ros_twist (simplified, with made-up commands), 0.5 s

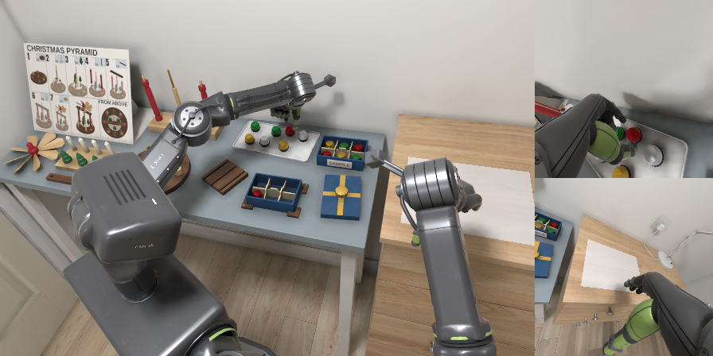R 474 -291 227, 0 0 -100, 100 0 0, 96, tips 15 -12 123, 21 106 124, 4 106 125, -13 107 122, -28 104 102. L 666 272 54, 0 4 -100, -30 -95 -4, 23, tips 16 -20 124, 15 -73 125, 6 -43 74, -10 -40 66, -21 -39 59. Base. Camera -12 -449 848, 42 55 -72, 71 -69 -11

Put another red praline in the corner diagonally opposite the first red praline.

right_twist: {linear: {x: 0.000, y: 0.000, z: 0.000}, angular: {x: 0.00, y: 0.00, z: 0.00}}
right_gripper: {position: 0.096}
right_thumb: {thumb_x: 0.000, thumb_y: 0.000, thumb_z: 0.000}
right_index: {index_x: 0.000, index_y: 0.000, index_z: 0.000}
right_middle: {middle_x: 0.000, middle_y: 0.000, middle_z: 0.000}
right_ring: {ring_x: 0.000, ring_y: 0.000, ring_z: 0.000}
right_little: {little_x: 0.000, little_y: 0.000, little_z: 0.000}
left_twist: {linear: {x: -0.005, y: 0.004, z: -0.046}, angular: {x: 0.00, y: 0.00, z: 0.00}}
left_gripper: {position: 0.023}
left_thumb: {thumb_x: 0.000, thumb_y: 0.000, thumb_z: 0.000}
left_index: {index_x: 0.000, index_y: 0.000, index_z: 0.000}
left_middle: {middle_x: 0.000, middle_y: 0.000, middle_z: 0.000}
left_ring: {ring_x: 0.000, ring_y: 0.000, ring_z: 0.000}
left_little: {little_x: 0.000, little_y: 0.000, little_z: 0.000}
cmd_vel: {linear: {x: 0.000, y: 0.000}, angular: {z: 0.000}}
